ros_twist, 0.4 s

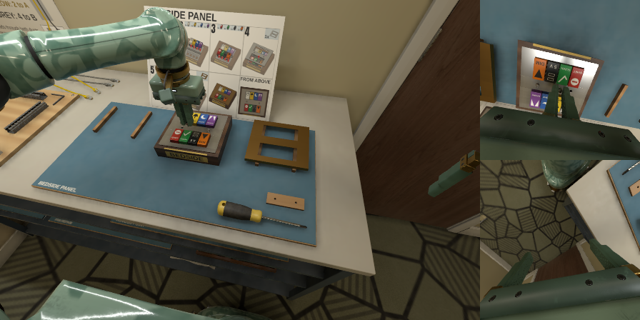R 378 -329 164, 0 1 -100, 40 92 1, 110. L 546 243 99, 0 0 -100, -1 100 0, 8. Base. Head 12 52. Camera 157 15 474, 60 13 -79, 21 -98 0

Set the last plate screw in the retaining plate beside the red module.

right_twist: {linear: {x: 0.000, y: 0.000, z: 0.000}, angular: {x: 0.00, y: 0.00, z: 0.00}}
right_gripper: {position: 0.110}
left_twist: {linear: {x: 0.033, y: 0.064, z: -0.025}, angular: {x: 0.00, y: 0.00, z: 0.00}}
left_gripper: {position: 0.005}
cmd_vel: {linear: {x: 0.000, y: 0.000}, angular: {z: 0.000}}
head: {pan: 0.00, tilt: 0.00}
